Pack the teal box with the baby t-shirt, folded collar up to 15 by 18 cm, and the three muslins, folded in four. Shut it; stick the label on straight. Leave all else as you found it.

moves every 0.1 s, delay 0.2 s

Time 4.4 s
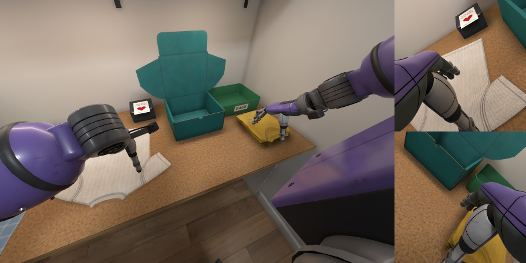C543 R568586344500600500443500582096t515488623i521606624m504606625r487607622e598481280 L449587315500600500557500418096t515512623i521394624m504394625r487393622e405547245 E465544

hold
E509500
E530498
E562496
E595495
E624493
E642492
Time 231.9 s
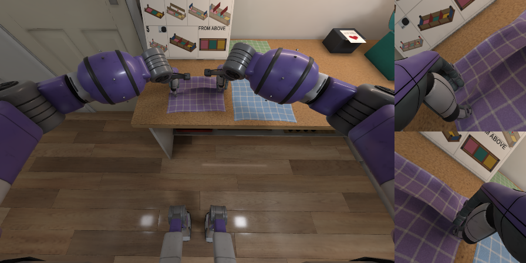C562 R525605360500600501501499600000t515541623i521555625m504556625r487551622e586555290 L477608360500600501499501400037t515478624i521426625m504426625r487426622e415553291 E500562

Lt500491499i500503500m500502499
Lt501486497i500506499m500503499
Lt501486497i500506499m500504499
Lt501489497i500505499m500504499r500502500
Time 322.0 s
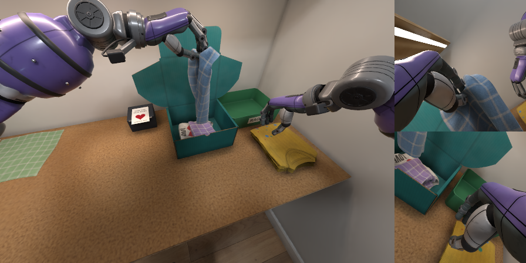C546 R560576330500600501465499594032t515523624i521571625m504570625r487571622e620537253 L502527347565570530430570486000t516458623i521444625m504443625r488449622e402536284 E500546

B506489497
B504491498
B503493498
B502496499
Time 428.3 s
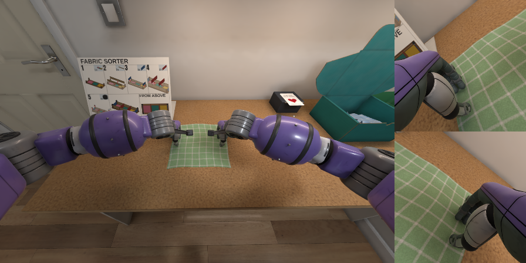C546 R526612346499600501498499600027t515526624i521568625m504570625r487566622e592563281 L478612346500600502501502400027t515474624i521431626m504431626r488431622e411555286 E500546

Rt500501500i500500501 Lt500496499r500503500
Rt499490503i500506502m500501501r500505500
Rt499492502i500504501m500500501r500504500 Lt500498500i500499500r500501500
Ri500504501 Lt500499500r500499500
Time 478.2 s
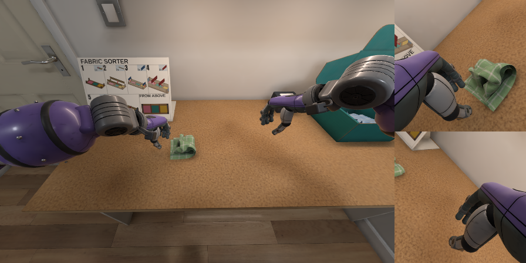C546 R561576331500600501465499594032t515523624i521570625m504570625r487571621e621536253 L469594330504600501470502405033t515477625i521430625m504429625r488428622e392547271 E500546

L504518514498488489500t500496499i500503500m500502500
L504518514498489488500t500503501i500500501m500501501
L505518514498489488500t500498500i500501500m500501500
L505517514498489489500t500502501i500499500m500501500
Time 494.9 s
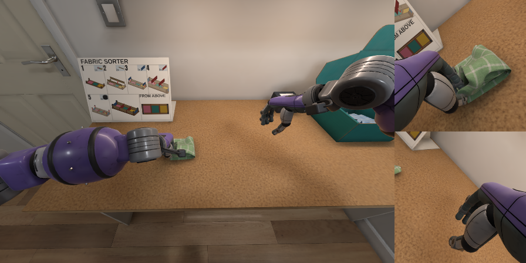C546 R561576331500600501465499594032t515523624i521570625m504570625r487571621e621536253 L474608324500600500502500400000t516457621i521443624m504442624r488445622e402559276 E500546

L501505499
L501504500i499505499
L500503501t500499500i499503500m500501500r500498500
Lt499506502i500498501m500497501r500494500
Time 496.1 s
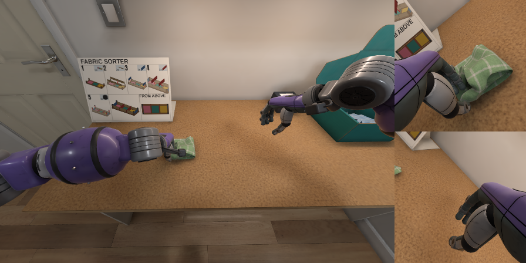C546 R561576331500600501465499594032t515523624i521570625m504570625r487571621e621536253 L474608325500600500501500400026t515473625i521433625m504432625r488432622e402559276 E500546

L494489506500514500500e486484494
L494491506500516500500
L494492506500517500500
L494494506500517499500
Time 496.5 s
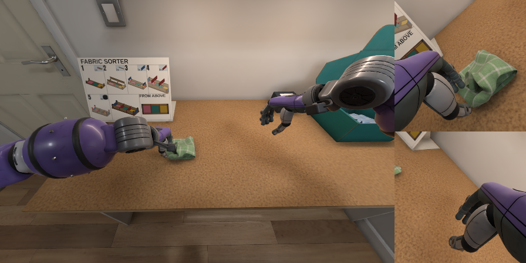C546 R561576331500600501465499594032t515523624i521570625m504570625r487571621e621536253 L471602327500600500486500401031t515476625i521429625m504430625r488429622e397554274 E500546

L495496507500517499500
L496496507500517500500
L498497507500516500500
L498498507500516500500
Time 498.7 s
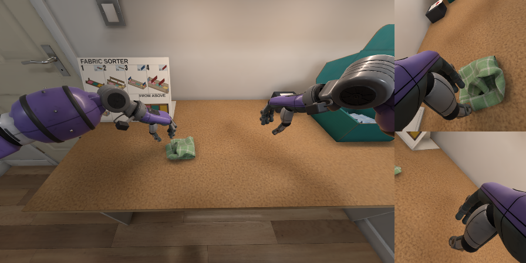C546 R561576331500600501465499594032t515523624i521570625m504570625r487571621e621536253 L468598338500600500410500456031t515476625i521430625m504430625r488430622e396545276 E500546

L502500498500483500500
L503501498500482500500
L503502498500483500500
L503502497500483500500
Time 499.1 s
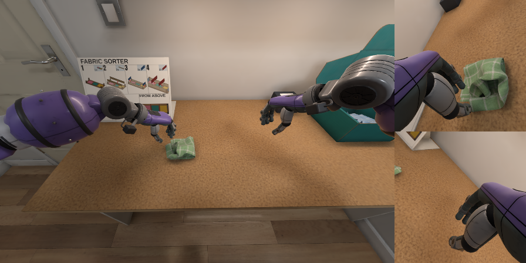C546 R561576331500600501465499594032t515523624i521570625m504570625r487571621e621536253 L469598338500600500422500438028t515475625i521431625m504432625r488431622e394545274 E500546

L503502497500483500500
L504502498500483500500
L504502498500483500500e503502503
L503503498500483500500
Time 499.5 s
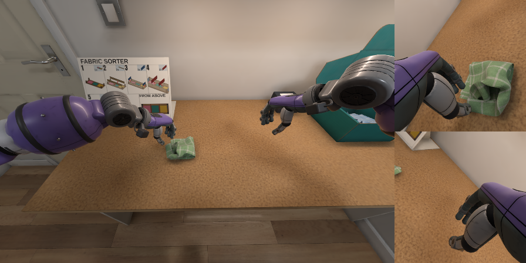C546 R561576331500600501465499594032t515523624i521570625m504570625r487571621e621536253 L470599337500600500440500420028t515475625i521431625m504432625r488431622e394546274 E500546

L504503498501482500500
L504503498501482499500
L504503497500483499500
L503506497500483500500
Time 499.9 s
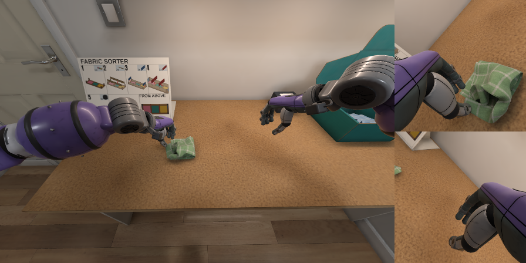C546 R561576331500600501465499594032t515523624i521570625m504570625r487571621e621536253 L472600336500600501462501408028t515475625i521431625m504432625r488431622e396548276 E500546

L503509497500483501500
L504513497500483500500
L504517497500484500500e513511507
L503517498500490500500
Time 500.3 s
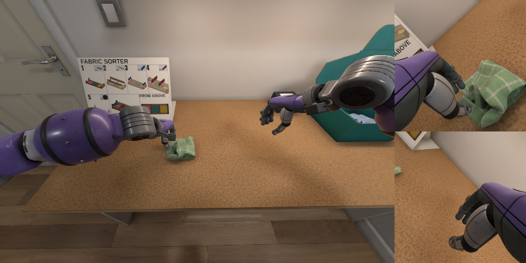C546 R561576331500600501465499594032t515523624i521570625m504570625r487571621e621536253 L473602335500600501486501401028t515475625i521431625m504432625r488431622e400553278 E500546

L502514499
L500510500
L500507500
L500505499
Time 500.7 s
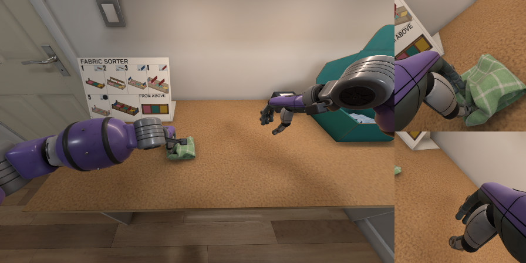C546 R561576331500600501465499594032t515523624i521570625m504570625r487571621e621536253 L474609334500600501502501400028t515475625i521431625m504432625r488431622e404557280 E500546

L500503499t500502500i500498500m500497500r500498500
hold
L499501501t500502500r500498500
hold
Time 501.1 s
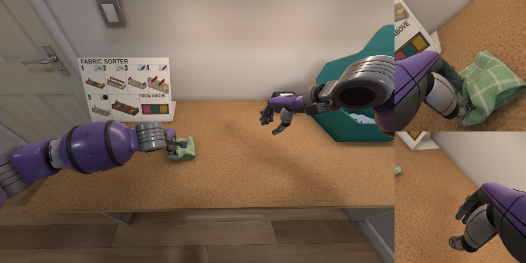C546 R561576331500600501465499594032t515523624i521570625m504570625r487571621e621536253 L474611334500600501501501400029t515475625i521431625m504431625r488431622e404558279 E500546

Lt500502500i500498500m500498500r500498500
Lt500503500i500497500m500497500r500497500
Lm500498500
L499500500
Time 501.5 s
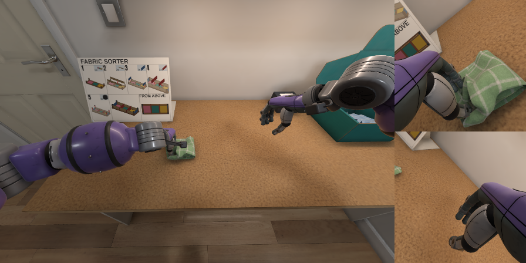C546 R561576331500600501465499594032t515523624i521570625m504570625r487571621e621536253 L474612334500600501501501400034t515478625i521429625m504428625r488428622e404558279 E500546

Lt500502500i500498500m500499500r500498500
Lt500503500i500497500m500497500r500497500
L500500501r500498500
hold
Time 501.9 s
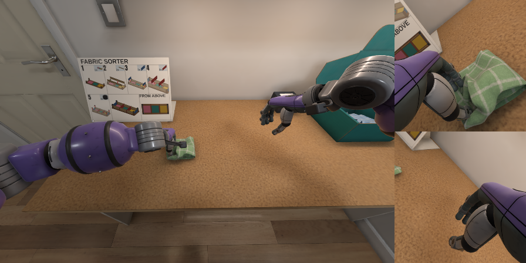C546 R561576331500600501465499594032t515523624i521570625m504570625r487571621e621536253 L474612334500600501501501400039t515480625i521426625m504426625r488425622e404558279 E500546

Lt500502500i500499500m500498500r500499500
L499500500t500503500i500498500m500497500r500497500
Li500498500m500498500
hold
Lt500502500i500498500m500499500r500498500
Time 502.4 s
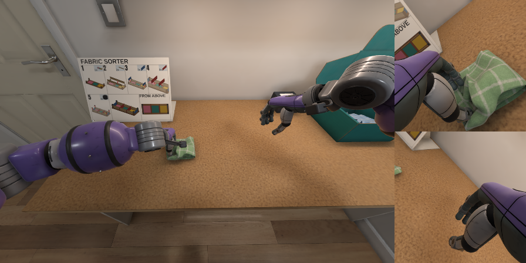C546 R561576331500600501465499594032t515523624i521570625m504570625r487571621e621536253 L474612335500600501501501400045t515483625i521423625m504423625r487423622e404558279 E500546

Lt500503500i500497500m500497500r500497500
L499500501
Lr500499500
Lt500502500i500498500m500498500r500499500
Lt500503500i500497500m500498500r500497500
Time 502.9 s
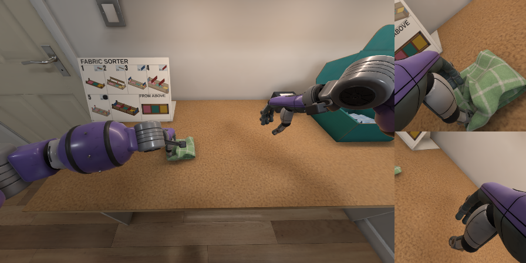C546 R561576331500600501465499594032t515523624i521570625m504570625r487571621e621536253 L473612335500600501501501400051t515486625i521420625m504419625r487419622e404558279 E500546

Lm500498500
L499500500
Lt500503500i500498500m500498500r500498500
Lt500503500i500497500m500497500r500498500
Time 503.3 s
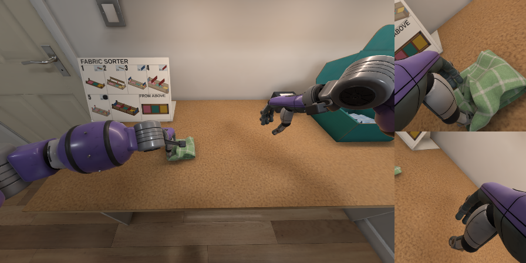C546 R561576331500600501465499594032t515523624i521570625m504570625r487571621e621536253 L473612335500600501501501400057t515489625i521417625m504417625r487416622e404558279 E500546

L500500501r500498500
hold
Lt501503500i500498500m500497500r500497500
L499500500t501503500i500497500
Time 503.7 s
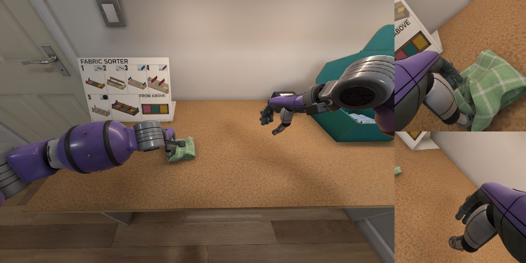C546 R561576331500600501465499594032t515523624i521570625m504570625r487571621e621536253 L473612335500600501501501400062t514492625i521414625m504414625r487414622e404558279 E500546

hold
Li500499500
Lt500504500i500497500m500497500r500497500
hold
L499500501
hold
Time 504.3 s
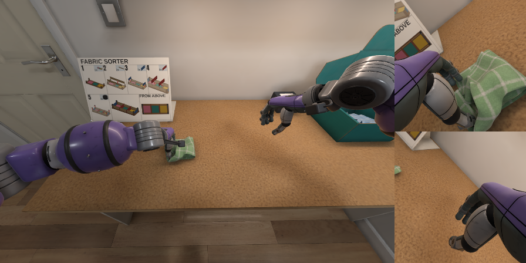C546 R561576331500600501465499594032t515523624i521570625m504570625r487571621e621536253 L473612335500600501501501400069t515495625i521411625m504411625r487411622e403558279 E500546

Lt500503500i500497500m500497500r500497500
hold
L499500500t500503500i500497500m500497500r500497500
Lt500503500i500497500m500497500r500497500
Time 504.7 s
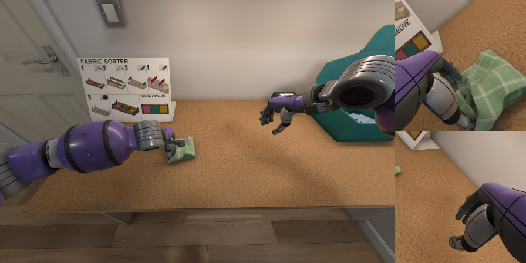C546 R561576331500600501465499594032t515523624i521570625m504570625r487571621e621536253 L473612335500600501501501400075t515498625i521408625m504408625r487408622e403558279 E500546

L499501500
hold
hold
hold
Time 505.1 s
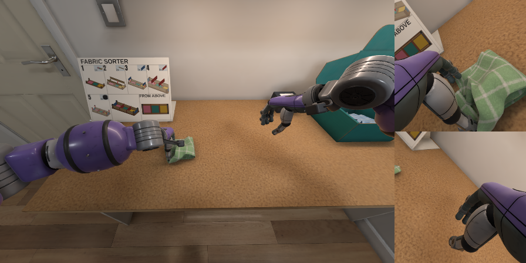C546 R561576331500600501465499594032t515523624i521570625m504570625r487571621e621536253 L472612335500600501501501400083t515502625i521404625m504404625r487404622e403557279 E500546

L500495500i500501500r500503500
L500490500t500495501i500503501m500502500r500506500
L500487500t500499500i500502500r500501500
L500487500t500497500i500504500m500505500r500504500
L500489499500498501500t500499499m500505500
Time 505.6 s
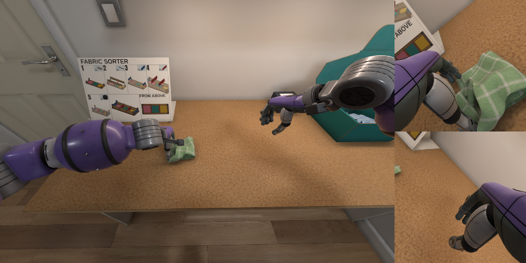C546 R561576331500600501465499594032t515523624i521570625m504570625r487571621e621536253 L472610335500600501501501400082t515502625i521405626m504404625r487407622e403557279 E500546

L501493498500497501500t500496500i500504500m500505500r500504500
L502496497500496500500t500497500i500504500m500505500r500504500
L502498497500496500500t500494500i500504500m500505500r500505500
L501499497500496500500t500497500i500504500m500505500r500505500
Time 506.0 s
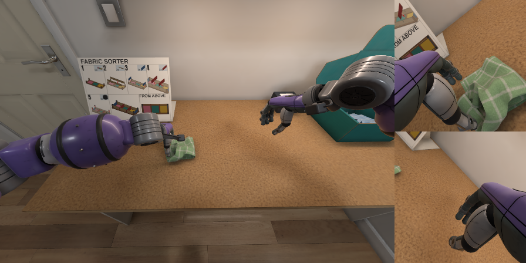C546 R561576331500600501465499594032t515523624i521570625m504570625r487571621e621536253 L472605335499600501504501400074t515498625i521409626m504410625r487410622e403555280 E500546

L502500497500496500500t500495500i500504500m500505500r500505500
L502500497500496500500i500504500m500505500r500504500
L502500497500496500500t500495500i500504500m500505500r500505500
L501501498500496500500i500504500m500504500r500504500e502499503
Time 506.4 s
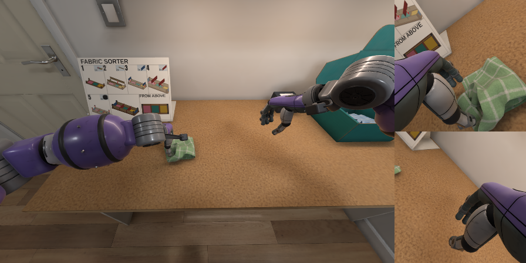C546 R561576331500600501465499594032t515523624i521570625m504570625r487571621e621536253 L473605334500600501510501400063t515494625i521414626m504416625r487416622e404556280 E500546

L501502497500496500500t500495500i500505500m500505500r500505500
L501502497500496500500i500505500m500504500r500504500
L502503497500497500500t500494500i500505500m500505500r500505500
L501506498500498500500i500506500m500504500r500504500
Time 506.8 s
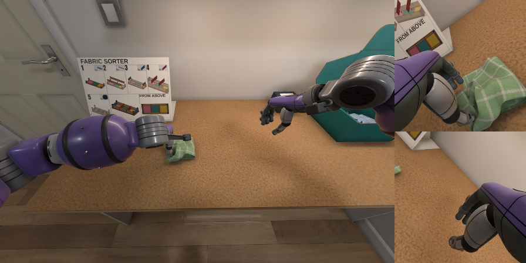C546 R561576331500600501465499594032t515523624i521570625m504570625r487571621e621536253 L473605332500600502516502401052t515488625i521420626m504422625r487422622e406556281 E500546

L500509499t500495500i500505500m500503500
L500511500t500495500
L500511500t500498500i500502500m500501500r500503500
L500510500t500493498i500505499m500504499r500507500
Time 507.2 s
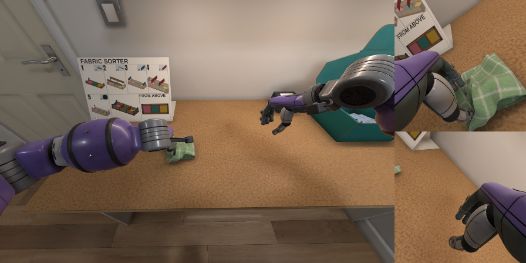C546 R561576331500600501465499594032t515523624i521570625m504570625r487571621e621536253 L474607331500600501519502402040t515483625i521427626m504427625r487427622e407558281 E500546

L500508500t500498500i500501500m500500499r500499500
L500506500i500499500m500499500r500497500
L500504500
hold
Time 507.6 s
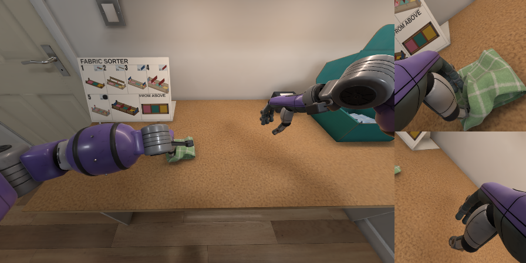C546 R561576331500600501465499594032t515523624i521570625m504570625r487571621e621536253 L474611332500600502519502402031t516477624i521430625m504430625r487431622e407560281 E500546

Lt500504500i500497500m500498500r500498500
L499503501t500505500i500496500m500497500
L499503502t500505500m500498500
L499502502t500508500i500494500m500496500r500497500
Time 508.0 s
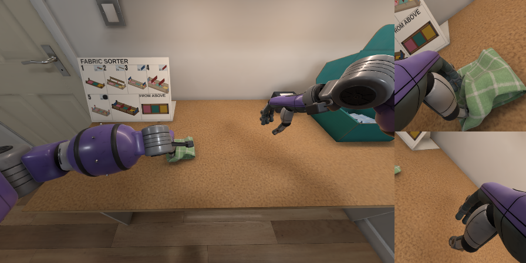C546 R561576331500600501465499594032t515523624i521570625m504570625r487571621e621536253 L474612332500600502519502402035t515477624i521428625m504427625r487426622e407560281 E500546

L499502502m500498500
L499502502t500510500i500493500m500495500r500495500
L499502502m500497500r500497500
L499502503t500511500i500493500m500495500r500495500
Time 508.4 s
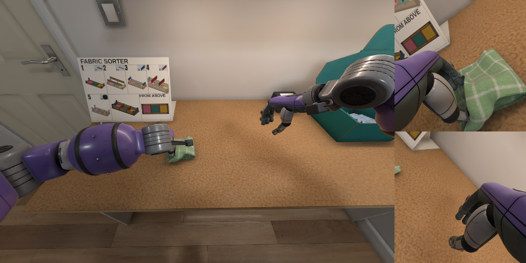C546 R561576331500600501465499594032t515523624i521570625m504570625r487571621e621536253 L474612333500600502519502402045t515483624i521422625m504424625r487423622e407560281 E500546

L499502503
L500502503t500509500i500495500m500495500r500495500
L500501502t500507500i500498500m500496500r500496500
L500501502t500508500i500498500m500495500r500495500
